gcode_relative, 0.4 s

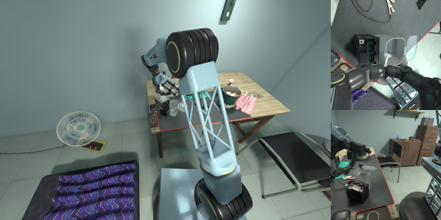R 677 216 938, -19 -43 -88, -38 -80 47, 0, tips 0 -13 158, 30 108 169, 0 8 159, -30 108 169. Base. Head 2 48. Camera 19 206 1496, 67 2 -74, 3 -100 0

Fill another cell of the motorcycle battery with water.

G91 G1 X-8.6 Y-18.1 Z27.9 A4.9 B-2.0 C0.0 S0.0
